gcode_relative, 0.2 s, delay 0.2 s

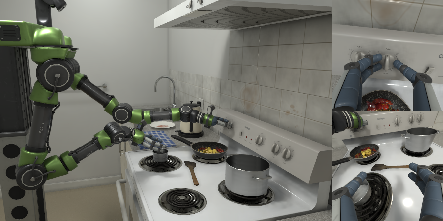R 505 -124 1055, 91 -13 -39, -14 -99 0, 93, tips 0 -56 145, 12 54 147, -12 55 146. L 911 -14 1096, 97 1 -25, 1 -100 0, 24, tips 0 21 145, 12 -20 146, -12 -20 146. Camera 212 -1254 1467, 27 94 -21, 96 -27 0

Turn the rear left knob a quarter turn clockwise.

T1 G91 G1 X0.0 Y0.3 Z0.0
T2 G91 G1 X0.6 Y0.6 Z0.2 A0.0 B0.0 C0.0 S15.8
T2 M100 (index) 0.0 -4.2 1.1
T2 M100 (middle) 0.0 0.9 0.0
